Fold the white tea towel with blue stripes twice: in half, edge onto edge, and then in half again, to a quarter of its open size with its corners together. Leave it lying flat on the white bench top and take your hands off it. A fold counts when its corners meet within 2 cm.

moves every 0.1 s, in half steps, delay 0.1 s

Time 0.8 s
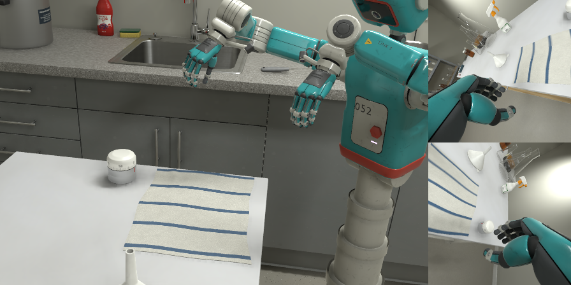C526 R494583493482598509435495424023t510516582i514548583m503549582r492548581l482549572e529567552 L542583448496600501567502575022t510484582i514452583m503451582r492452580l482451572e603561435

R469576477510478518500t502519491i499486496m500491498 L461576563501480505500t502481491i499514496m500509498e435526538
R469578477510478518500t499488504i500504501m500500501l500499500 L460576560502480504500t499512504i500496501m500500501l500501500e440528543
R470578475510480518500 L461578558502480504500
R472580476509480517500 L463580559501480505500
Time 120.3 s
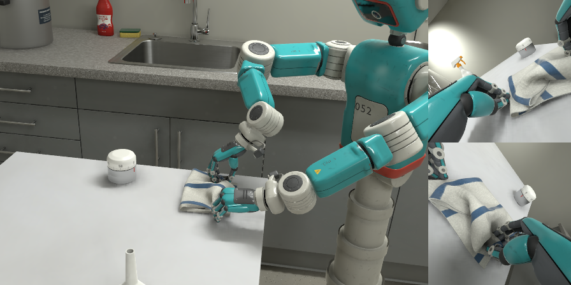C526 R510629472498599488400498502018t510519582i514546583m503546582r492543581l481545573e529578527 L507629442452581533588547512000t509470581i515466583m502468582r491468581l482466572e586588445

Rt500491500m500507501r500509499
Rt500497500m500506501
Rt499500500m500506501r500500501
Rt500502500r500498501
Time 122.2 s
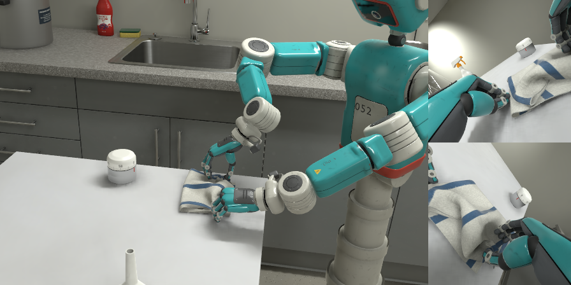C526 R507627473496599489400496503028t510512582i514549583m502550583r491550581l482551572e529577528 L507629442452581533588547512000t509470582i515466583m502468582r491468581l482466572e586588445

R503512502
R503510502
R503506502
R503506502
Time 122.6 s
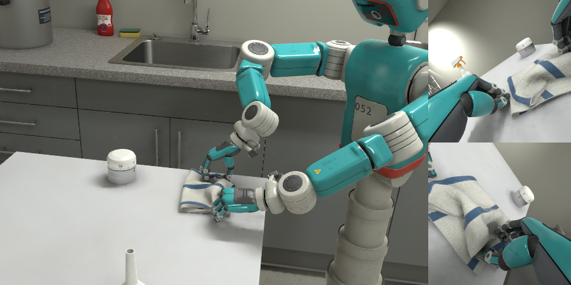C526 R507629473496599489400496502028t510512582i514550583m502550582r491550581l482551572e529578528 L507629442452581533588547512000t509470582i515466583m502468582r491468581l482466572e586588445

hold
Rt499499501m500499501
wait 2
Rt499497501i500501500r500501500l500501500
R506506501t499491500i500507500m501506500r500506500l500505500
R508506502t499489500m501507500 Lt500496498
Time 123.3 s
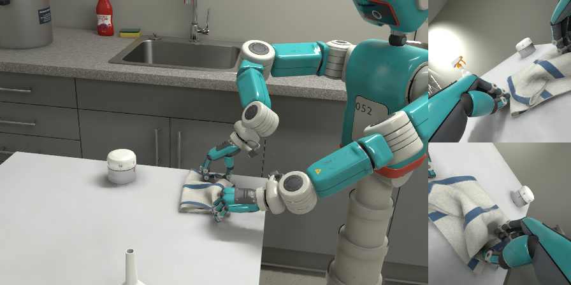C526 R507629473496599489400496502029t510512582i514552583m503551583r491552581l482553572e529578527 L508629442452581533588547512000t509470582i515466583m502468582r491468581l482466572e586588445

R511506502t499488500m501507500
R511504502t499488500i500501500m500506501
Rt499487499m500505500l500501500
Rt499488499
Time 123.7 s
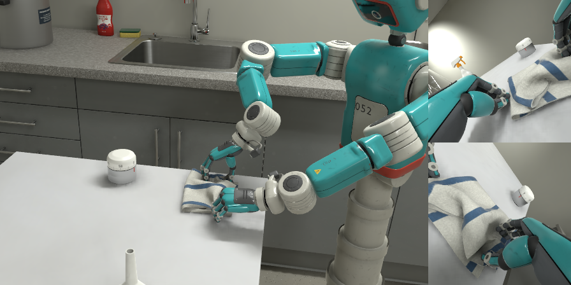C526 R508629473496599489400496503040t510507582i514556583m503558583r491556581l482556572e529578528 L507629442452581533588547512000t509469581i515466583m502468582r491468581l482466572e586588445

Rl500501500
Rt500501500i500498500m499500500r500496500l500496500
Rt501511500i500495500m499497500
Rt501517499i500493500m500495500
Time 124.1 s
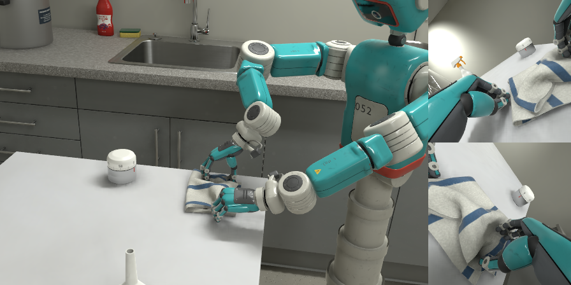C526 R508629473496599489400496503043t510504582i514555583m503558582r491554581l482555572e529578528 L507629442452581533588547512000t509469581i515466583m502468582r491468581l482466572e586588445

Rt501516498i500493499m500495500r500497500l500498500
Rt500510498i500495499m500494500r500495500l500496500
Rt500504499i500496499m500494500r500493500l500494500
Rt500500501l500495500
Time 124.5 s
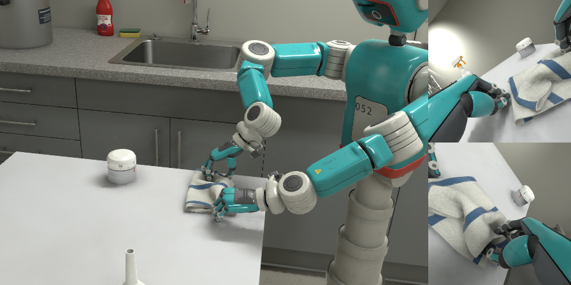C526 R508630473496599489400496503021t511519581i514548582m503552582r491548581l482549572e529578527 L507629442452581533588547512000t509469581i515466583m502468582r491468581l482466572e586588445

Rt500498501i500499500r500495500l500496500
hold
Rm500498500r500497500l500498500
Rt499497500
Rt499497501l500499500 L508488502495506504500
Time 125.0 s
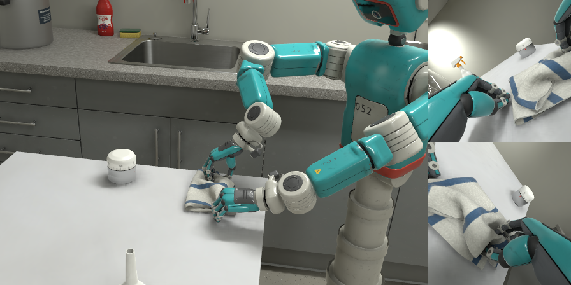C526 R508630473495599489400496503020t511518581i514547582m503550582r491544581l482545572e529578527 L507629442452581533588547512000t509469581i515466583m502468582r491468581l482466572e586588445

R505504503501502503500 L511474502487514506500
R506506501 L514474508482520510500
R504506500499500502500l500499500 L516484516478524513500e511504490
L520496528476526514500
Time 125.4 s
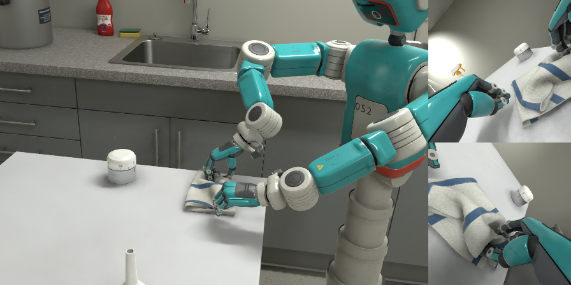C526 R508630473494599490400494503020t511518581i514547582m503549582r491544581l482544572e529578527 L508625442451582531586551500000t509469581i515466583m502468582r491468581l482466572e587586444

Rr500498500 L525502540477524512500i499504499
L520508544482520510500
R503506502 L511520541489512507500
L504522528495506504500i499503499
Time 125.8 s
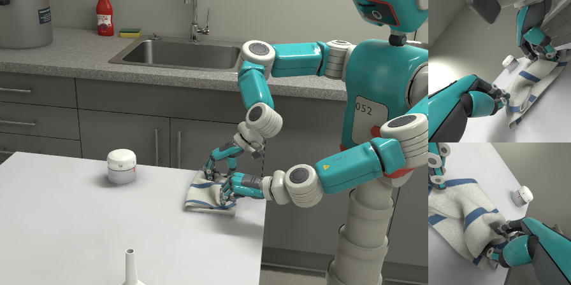C526 R508630473494599489400494503019t510518581i514547582m503548582r491543581l482543572e529578527 L512626449449582527579557477000t509470581i515467583m502468582r491468581l482466572e591587440

L504516514
L502508504t501493498i499506498m501504499r500504500l501504500
Lt502487495i499509496m501506498
Lt502486495i498510496
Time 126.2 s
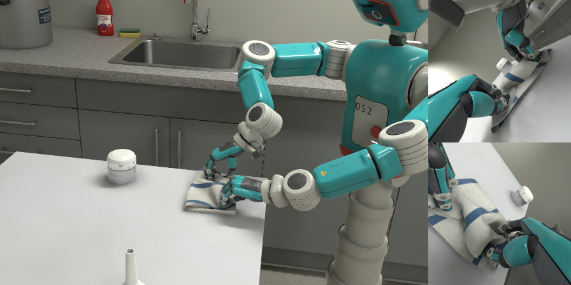C526 R508630473494599489400494503019t510518581i514547582m503548582r491543581l482543572e529578527 L512630453448581526577558474000t509470581i514467583m502468583r491469581l482467572e591590441

hold
Lt502487495i496506497
hold
Lt502487494i497507497m501507497
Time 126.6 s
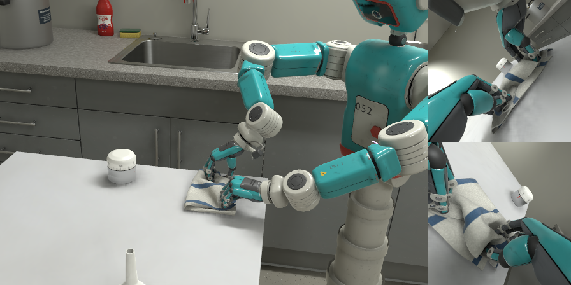C526 R508630473494599489400494503019t510518581i514547582m503548582r491543581l482543572e529578527 L512630452448581526577558474000t510466581i516470582m503469583r491471581l483470572e591590441

Lt502487494i497508496
hold
hold
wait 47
L505500499500502500500
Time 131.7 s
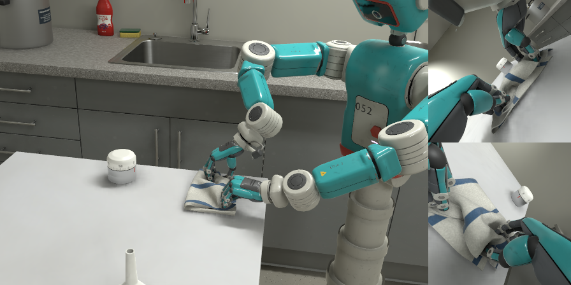C526 R508630473494599489400494503019t510518581i514547582m503548582r491543581l482543572e529578527 L512630452448581526577558474000t508467581i514470582m501469583r491471581l483470572e591590441

L505500496500504500500
L507500492498506499500
L508500491500506500500
L508500491500506500500
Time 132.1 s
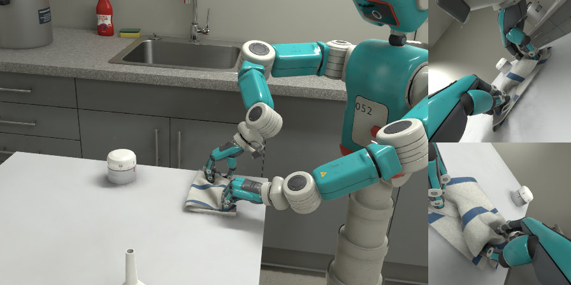C526 R508630473494599489400494503019t511518581i514547582m503548582r491543581l482543572e529578527 L512630451449582528577557471000t508467581i514470582m501469584r491471581l483470572e590590442

L506500490500506500500
L507500488500506500500
L509500489500506500500
L508500491500506500500
